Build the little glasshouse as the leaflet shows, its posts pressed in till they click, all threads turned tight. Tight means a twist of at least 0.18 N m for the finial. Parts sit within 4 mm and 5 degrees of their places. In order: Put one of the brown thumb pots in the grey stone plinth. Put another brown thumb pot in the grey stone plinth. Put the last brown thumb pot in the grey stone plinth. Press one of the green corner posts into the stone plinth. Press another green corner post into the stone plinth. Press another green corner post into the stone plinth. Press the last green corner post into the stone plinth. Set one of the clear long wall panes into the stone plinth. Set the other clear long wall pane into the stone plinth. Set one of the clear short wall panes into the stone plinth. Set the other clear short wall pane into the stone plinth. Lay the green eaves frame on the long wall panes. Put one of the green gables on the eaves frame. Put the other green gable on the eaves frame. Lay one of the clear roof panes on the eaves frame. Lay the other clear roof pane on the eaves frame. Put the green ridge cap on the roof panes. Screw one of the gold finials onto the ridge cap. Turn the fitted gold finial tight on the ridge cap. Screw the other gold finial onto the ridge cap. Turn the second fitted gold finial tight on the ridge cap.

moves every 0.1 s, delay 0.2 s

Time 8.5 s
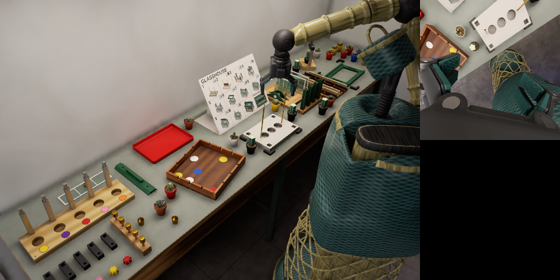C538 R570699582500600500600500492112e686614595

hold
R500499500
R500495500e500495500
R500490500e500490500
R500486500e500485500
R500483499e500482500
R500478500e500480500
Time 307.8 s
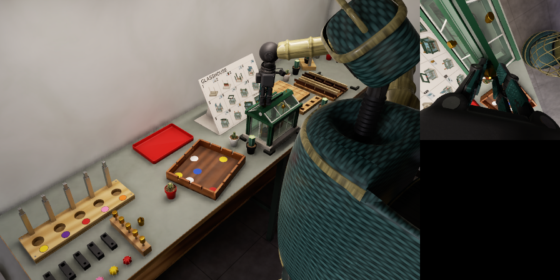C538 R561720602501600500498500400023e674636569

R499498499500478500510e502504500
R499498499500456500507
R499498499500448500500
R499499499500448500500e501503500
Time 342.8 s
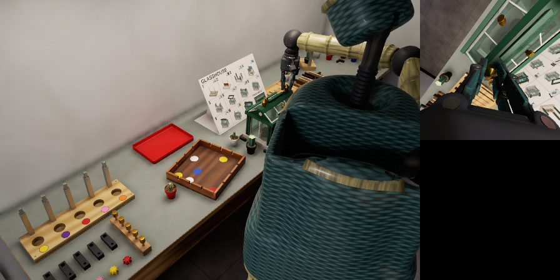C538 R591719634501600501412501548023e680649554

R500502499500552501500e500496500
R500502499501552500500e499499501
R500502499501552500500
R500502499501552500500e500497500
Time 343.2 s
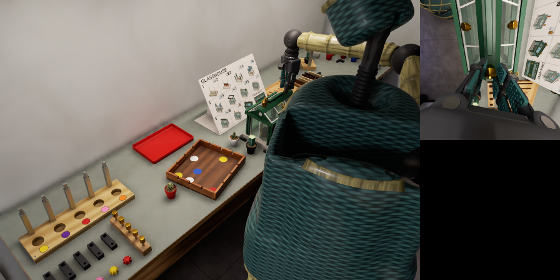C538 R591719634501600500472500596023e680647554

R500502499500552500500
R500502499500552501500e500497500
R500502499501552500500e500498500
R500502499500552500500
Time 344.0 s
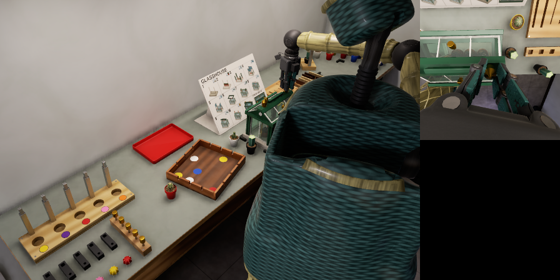C538 R592719634501600501592499538023e679643553

R500502499500552501500
R500502499500552500500e499494499
R500501499500552500500e498496500
R500501499500552501500
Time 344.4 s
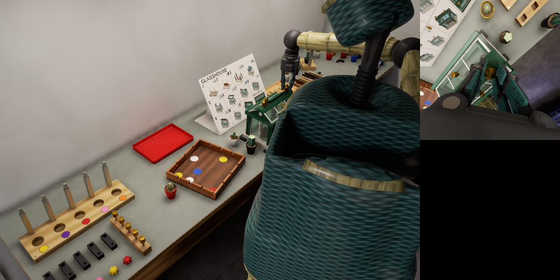C538 R592719634501600501588500453023e678640553

R500501499501552500500e498494500
R500501499501552500500
R500501499501552501500e498492500
R500501499501552500500
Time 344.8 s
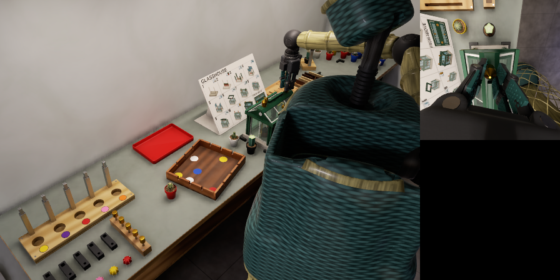C538 R592719634501600501530500405023e678637553

R500501499500548500500e497492499
R500501499500530500500
R500501499500511500500
hold
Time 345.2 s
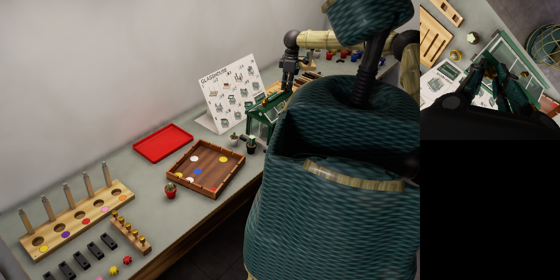C538 R592719634501600501460501409023e676634553

hold
R500501499500478500510e502505501
R500501499500456500507e504509501
R500501500500449500500e504511501
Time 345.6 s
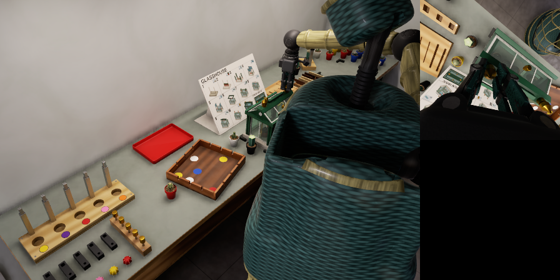C538 R592719634501600500456501410023e676634553

R500500500500449500500
R499499500500449499500e502509501
R499499500500448499500
R500501500499448500500e501507501
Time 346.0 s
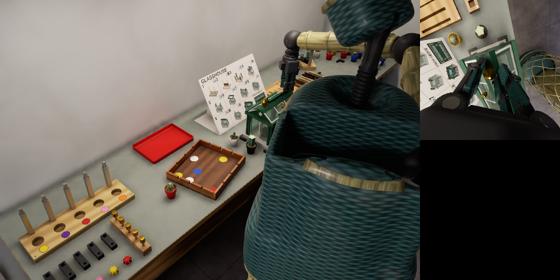C538 R592719634501600501534501406030e678638553

R500500500499449500500e503509500
R500500499500449500500
R500500500500449500500e503508500
R500500500500448499500
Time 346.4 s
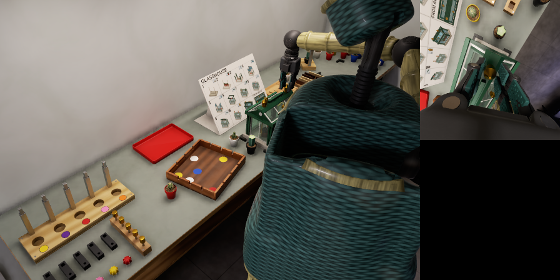C538 R591720634501600500586500449030e679641553

R500501500500449499500e502508500
R500499500500449500500
R500500499499449500500e500506501
R500499500500449500500e502506500
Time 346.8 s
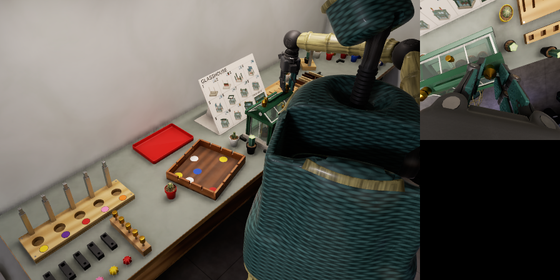C538 R591720634501600501594499534030e680644553

R499501500500449500500e500506501
R500500500500448499500e501506500
R500500499500449499500
R500500500500449500500e501503500
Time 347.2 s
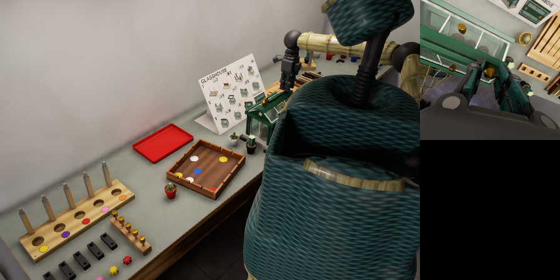C538 R591720634501600501543499590030e680647554

R500500500499449500500e502505499
R500500500499449499500e500506500
R500499500500448500500
R499500499500448500500e501503500
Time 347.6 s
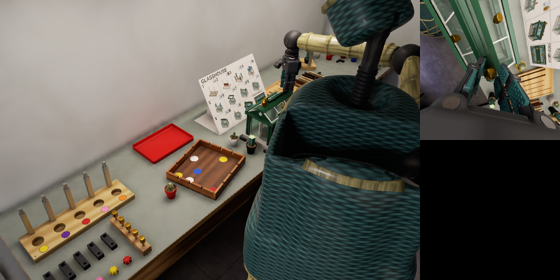C538 R592720634501600500467500594030e680649554

R500500500500449500500e501506500
R500500500500449500500
R500500500500449499500e500502500
R499500499500449499500
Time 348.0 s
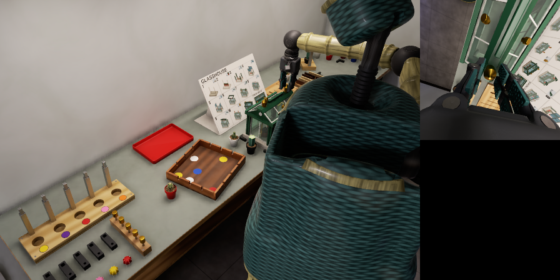C538 R592720634501600501410500543030e681650554

R499501499499449500500e499505501
R500499500499449500500e501506500
R501500500500455500470
R500500500500492500500e500500500
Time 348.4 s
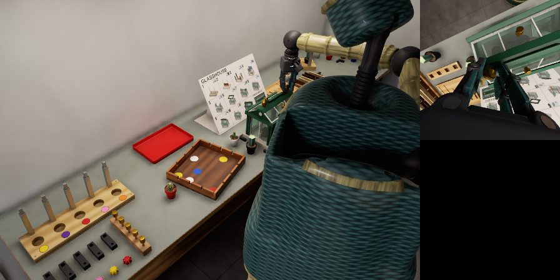C538 R591720634501600500405501467030e681652554

R499500500500531500500e499501500
R500500500500549500500
R500499500501552500500e500497500
R500499500501552500500
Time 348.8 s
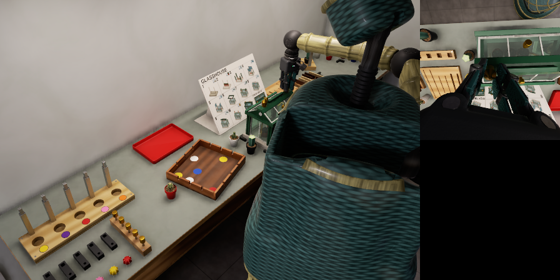C538 R592720634501600500404501472023e681651554

R500499500501552500500e500498500
R500499500500552500500
R500499500500551500500e499497500
R500499500501552500500
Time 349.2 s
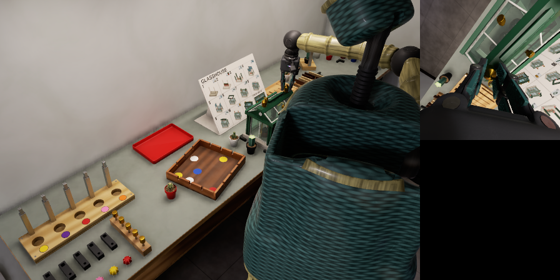C538 R591720634501600500413501549023e680650554

R500499500501552500500e501496499
R500499499501551500500
R500499499501552500500e500496500
R500499499501552500500
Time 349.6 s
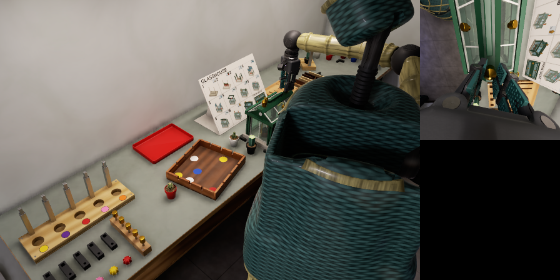C538 R591720634501600500473500596023e680648554

R500499499500552500500e499496500
R500499499500552500500e499497500
R500499499501551500500e501496499
R500499499501551500500
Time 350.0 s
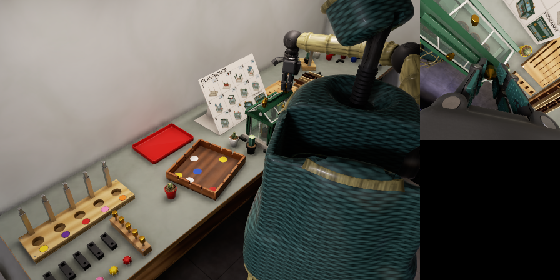C538 R591720634501600500549499587023e680646554

R500499499500552500500e498493500
R500499499500552500500e499496500
R500499499500552500500e500495499
R500499499500552500500e499494499
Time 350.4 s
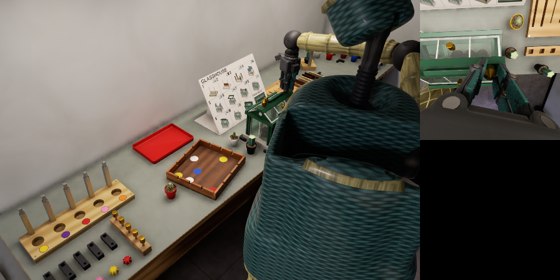C538 R591720634501600501593499536023e679644553

R500499499500552500500
R500499499501551500500e500494499
R499499499501551500500
R499499499501552501500e499491499
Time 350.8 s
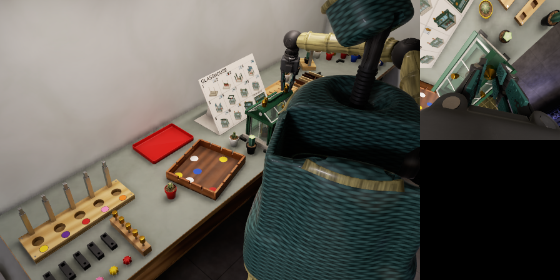C538 R592720634501600500587499451023e679641553

R499499499501552501500e500494499
R499499499501551501500
R499498499501551501500e498490499
R499498499501552500500e498492499
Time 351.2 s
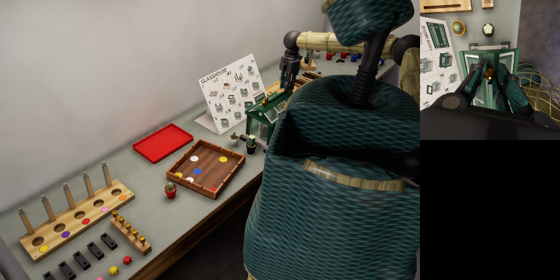C538 R592720634501600501527500404023e677637553

R499498499501548500500
R499498499501530500500
hold
hold
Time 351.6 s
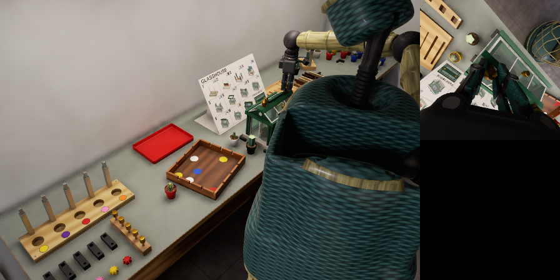C538 R592720634501600500457501410023e676634553

hold
R499498499500478500510e503505500
R499498499500456500507e504510501
R500499500500448500500e504510501
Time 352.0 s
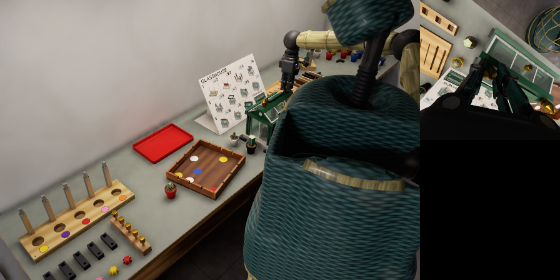C538 R592720634501600500456501410023e676635553

R501501500500448500500e504510501
R500500500500448500500e505510500
R500500500500448499500
R500500500500448499500e501508501
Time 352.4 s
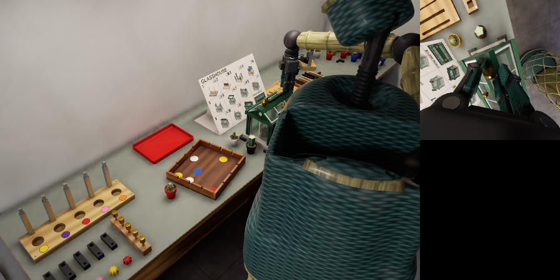C538 R592719634501600501522501403030e678638553

R499499500500449500500
R500501500499448500500e501508501
R501499500500448500500e502507501
R500500499500449500500e502508501
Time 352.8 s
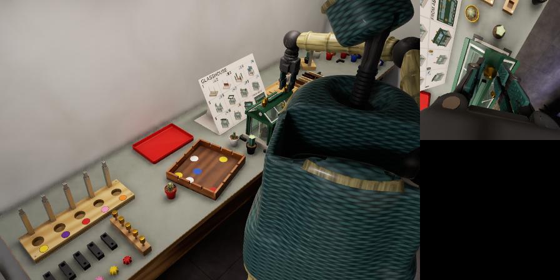C538 R591720634501600501585500447030e679641553

R500500499500449499500e502507500
R500500500500448499500
R500500500500448500500e500504501
R500500500499449500500e502509500
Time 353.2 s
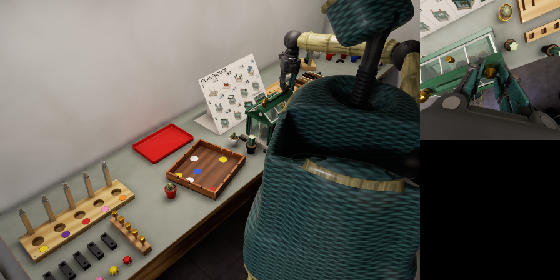C538 R592720634501600501595499532030e680644553

R500500500499448500500
R500500500500448500500e501503500
R499500500500448499500e500505500
R500500500500449499500e502506499
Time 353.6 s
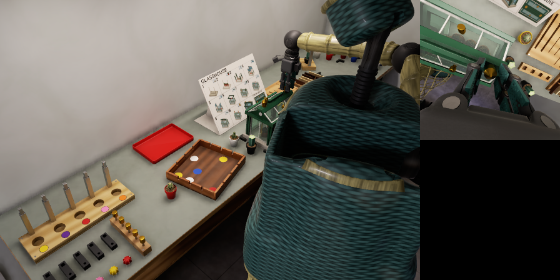C538 R592720634500600500544500590030e680647553

R500500500500449500500
R500500500500448500500e501503500
R499499499500448500500e500506501
R500500499500449500500
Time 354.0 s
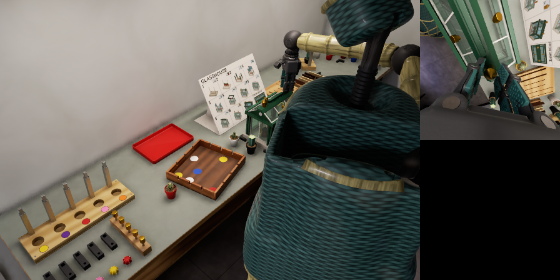C538 R592720634501600500477500597030e680648554

R500500500500448500500e500505501
R500500500500448499500
R500501500499449499500e499503500
R500500500499448500500e499505501
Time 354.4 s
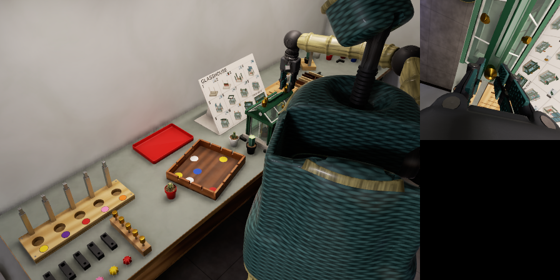C538 R591720634501600501410500544030e681650554

R499500499500448500500e500505501
R500499500500448500500
R500499500500456500470e499502501
R500499500500493500500
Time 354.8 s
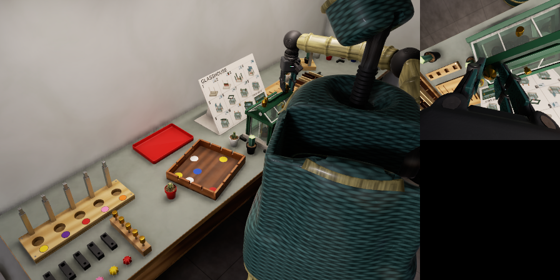C538 R591720634501600501406501467030e681651554

R500500500500531500500e500501500
R500500500500548500500
R500500500501552500500e500498500
R500500500501552500500
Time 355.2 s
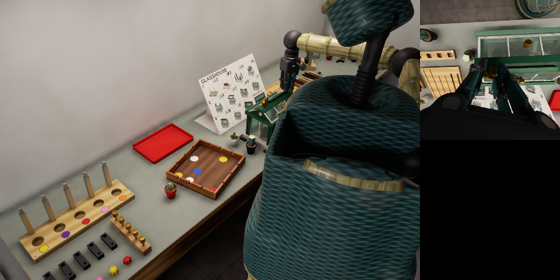C538 R592720634501600500404501472023e681651554

R500500500500552500500e499497500
R500500500500552500500e499498500
R500500500501552500500e500498500
R500500500501552500500
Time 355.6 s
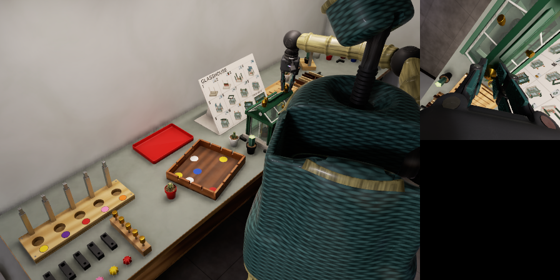C538 R591720634501600500408501540023e680650554

R500500500501551501500e501498500
R500500499501552501500
R500500499501552500500e500497500
R500500499500551500500
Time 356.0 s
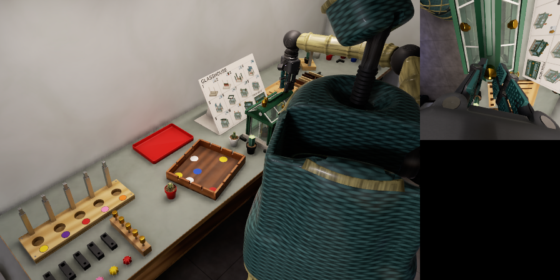C538 R591720634501600500473500596023e680648554

R500500499500551500500e499495500
R500500499501552500500e500497500
R500500499501552500500
R500500499500552500500e500495499
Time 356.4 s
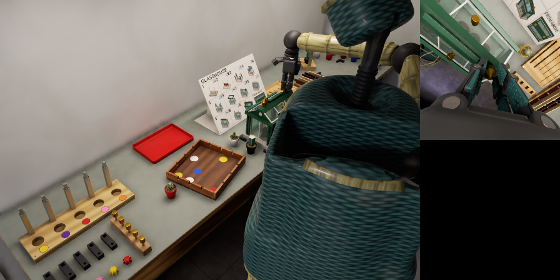C538 R591720634501600500549499587023e680646554

R500500499500552500500e499496500
R500500499500552500500e500495499
R500500499500552500500e498494500
R500500499500551500500e498494500
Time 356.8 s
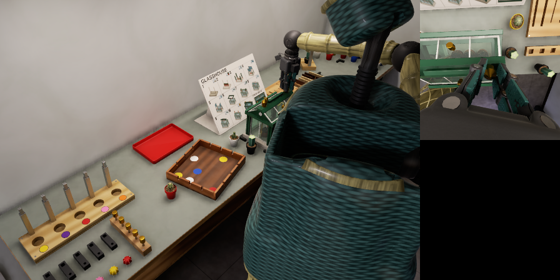C538 R592720634501600501596499527023e680644553

R500500499501551500500e499495500
R500500499501552500500
R500499499500552500500e499494499
R499499499500552501500
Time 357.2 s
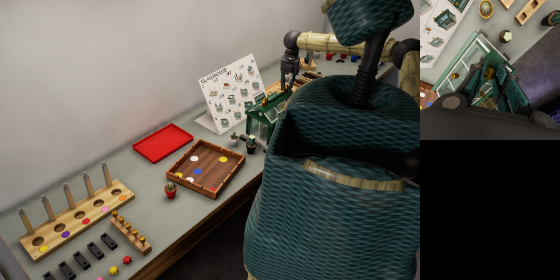C538 R592720634501600501587499451023e679641553

R499499499501551501500e498492500
R499499499501551500500e497492500
R499499499501552500500e498491499
R499499499501552500500e498492499
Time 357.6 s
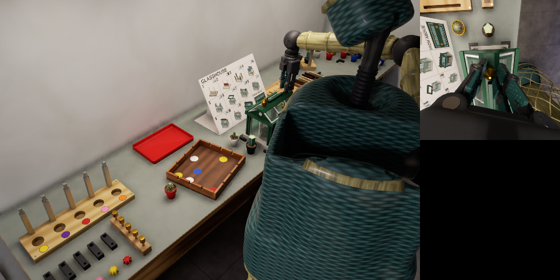C538 R592720634501600501536500407023e678639553

R499499499501548500500
R499499499501529500500
R500499499501510500500
hold
